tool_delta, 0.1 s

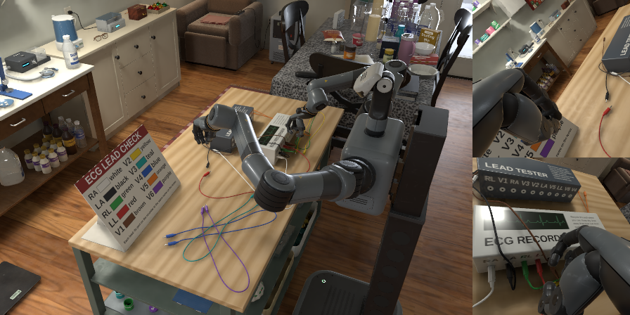R 262 1011 1631, -8 98 -20, -44 15 89, 12, tips 18 27 107, 26 66 109, 6 44 75, -13 41 66. L -112 835 1318, -10 98 17, 55 20 -81, 0, tips 15 -41 122, 24 -52 125, 6 -51 125, -13 -52 121. Base. Camera 1129, 0 57 82, 100 0 0

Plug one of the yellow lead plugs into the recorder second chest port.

R498501501500500500499t500500500i500500500r500500500 L501499500500500500500t500499500i500501499m500501500r500500500 B500500447
